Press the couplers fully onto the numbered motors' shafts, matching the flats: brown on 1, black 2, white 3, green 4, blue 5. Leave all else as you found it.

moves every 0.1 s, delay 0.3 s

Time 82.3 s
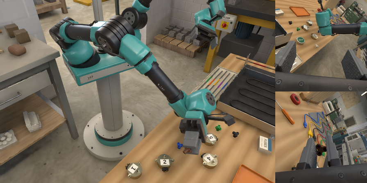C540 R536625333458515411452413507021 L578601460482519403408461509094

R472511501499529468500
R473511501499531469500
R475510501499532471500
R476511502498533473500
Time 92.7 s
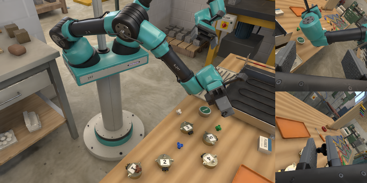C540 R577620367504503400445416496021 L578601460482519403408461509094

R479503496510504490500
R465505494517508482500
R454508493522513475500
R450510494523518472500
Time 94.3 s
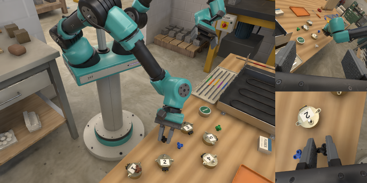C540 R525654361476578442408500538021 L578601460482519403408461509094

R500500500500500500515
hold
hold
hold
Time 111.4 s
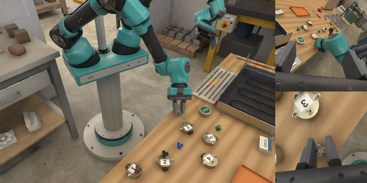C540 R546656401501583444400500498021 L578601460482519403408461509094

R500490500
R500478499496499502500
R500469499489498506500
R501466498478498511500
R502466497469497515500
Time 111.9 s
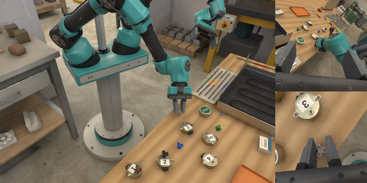C540 R546653401501582443400500497021 L578601460482519403408461509094

R502466497463497515500
R503466499460498513500
R504466500460499510500
R504467501462499507500
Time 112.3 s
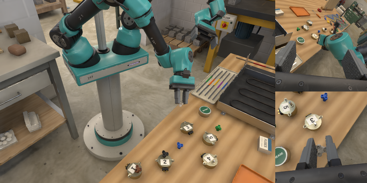C540 R547640400493562422401484496021 L578601460482519403408461509094

R503474501468500504500
R502483501478500501500
R501492501488500500500
R500498500
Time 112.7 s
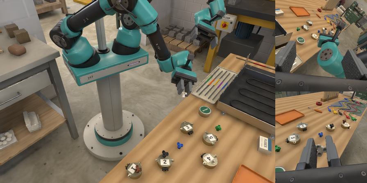C540 R548623400489502401405469510021 L578601460482519403408461509094

hold
hold
R499504495504507497500
R499509490509515493500
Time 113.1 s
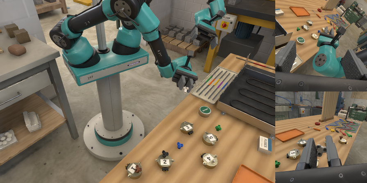C540 R549620401489486402405471515021 L578601460482519403408461509094

R499514487514523487500
R499518485518529481500
R500519485520530476500
R501519487520529474500
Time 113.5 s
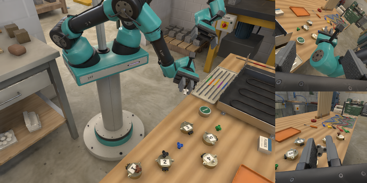C540 R548622398473496404407476527021 L578601460482519403408461509094

R502518488519529473500
R503518489519528472500
R504520490519527472500
R505522490518525473500
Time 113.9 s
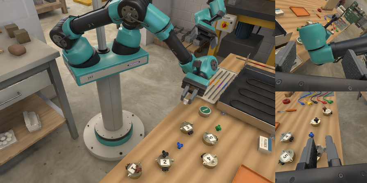C540 R548631391440538429422494563021 L578601460482519403408461509094

R505524492514519479500
R503523496508511487500
R501515499504505494500
hold
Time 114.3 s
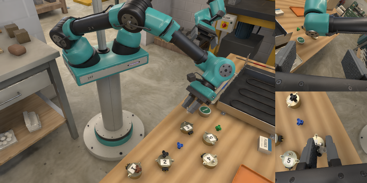C540 R549639387442574465448500586021 L578601460482519403408461509094

hold
hold
hold
R497500498
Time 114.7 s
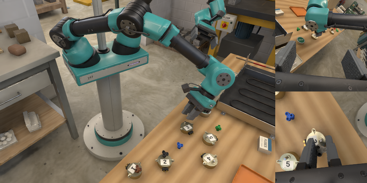C540 R550645386449583477457498591021 L578601460482519403408461509094

R493501496
R491502495500499500500
R492503496
R495504498
R498504499
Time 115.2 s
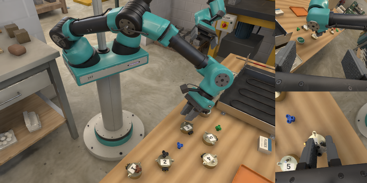C540 R548645385449583477457499590021 L578601460482519403408461509094

R500504500
R500504500
R500506500
R500509500
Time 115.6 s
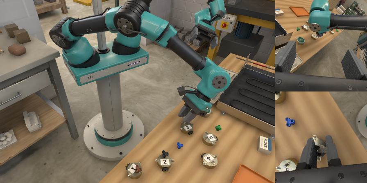C540 R546647384449583477457499590021 L578601460482519403408461509094

R500512500
R500513500
R500512500500500499500
R500507500
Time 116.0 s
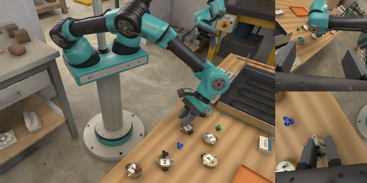C540 R547650384449583477457499590021 L578601460482519403408461509094

R500503500
R499499500
R500497500
R500496500
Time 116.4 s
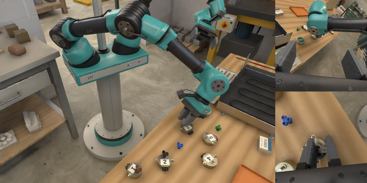C540 R547651384449583476457499590021 L578601460482519403408461509094

hold
hold
hold
R500501500
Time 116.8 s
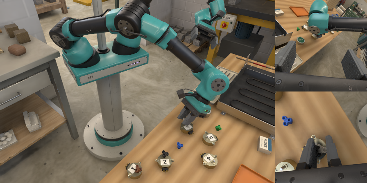C540 R546650384450583477457499590021 L578601460482519403408461509094

R500503500
hold
R500500500500500500515
hold
hold
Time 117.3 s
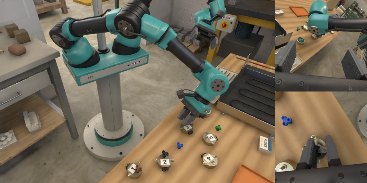C540 R546651384449583477457499590021 L578601460482519403408461509094

hold
hold
hold
R500495500
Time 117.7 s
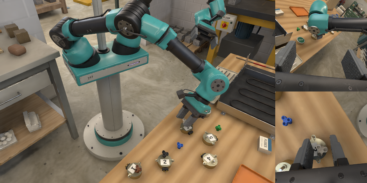C540 R546650384449583477457499590036 L578601460482519403408461509094

R501490500500498500500
R506485499501490499500
R512483498502481497500
R518487496503471495500
R522497496504463495500
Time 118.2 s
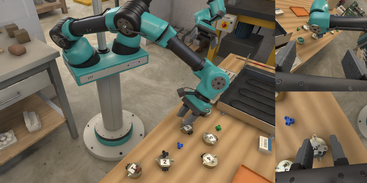C540 R547647384452584474451499587036 L578601460482519403408461509094

R525501496504459496500
R526501496503458496500
R526501496502458496500
R526501497500458497500
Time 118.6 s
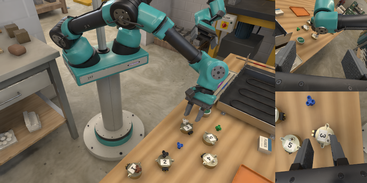C540 R557644382475588459414499551036 L578601460482519403408461509094

R526501498499458497500
R526502498498458497500
R525501498496459496500
R526501498494458495500
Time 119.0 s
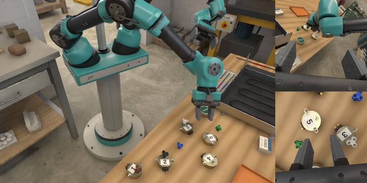C540 R569644381507589454401502489036 L578601460482519403408461509094

R526503499492459495500
R524506499492462495500
R518511499493471495500
R512513499495481496500
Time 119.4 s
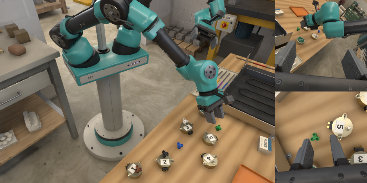C540 R580645380539583461426503433036 L578601460482519403408461509094

R506510500498491498500
hold
hold
hold
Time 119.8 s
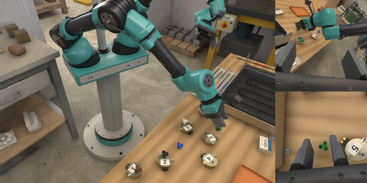C540 R586649380554579469451500413036 L578601460482519403408461509094

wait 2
R500504499
R500509499
R500513499
R501514499
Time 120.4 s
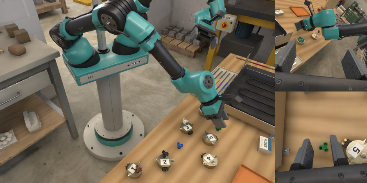C540 R586649380554578469451500413036 L578601460482519403408461509094

R501511500
R500506500
R500502500
R500501500
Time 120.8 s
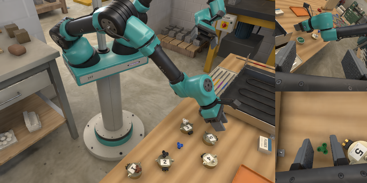C540 R586655380554578469451500413036 L578601460482519403408461509094

hold
R500500500500500500464
hold
hold
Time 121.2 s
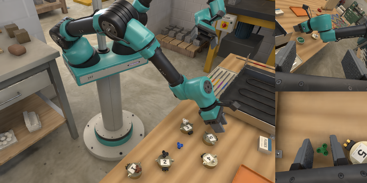C540 R586656380554578469450500413036 L578601460482519403408461509094

hold
hold
hold
hold
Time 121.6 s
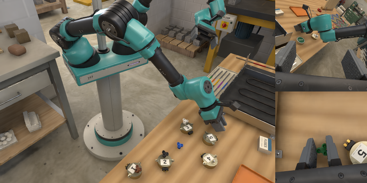C540 R586656380554578469451500413021 L578601460482519403408461509094

hold
R500496500
R499490500
R498478498495500503500
R497469496489499508500
R494467494479497515500
R490468491470496521500
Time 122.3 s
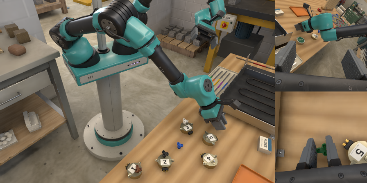C540 R585651379553578467451497413021 L578601460482519403408461509094

R489468489466497522500
R490467489465498522500
R490467489463499521500
R491468491464500519500
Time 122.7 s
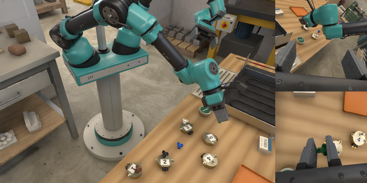C540 R582636376534571439462451422021 L578601460482519403408461509094

R493473492471501514500
R495481495480502509500
R497491497489501504500
hold
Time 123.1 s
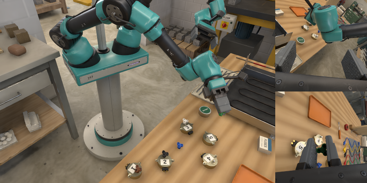C540 R578623372518540410482412457021 L578601460482519403408461509094

hold
hold
R498504503503506495500
R495508506505512488500
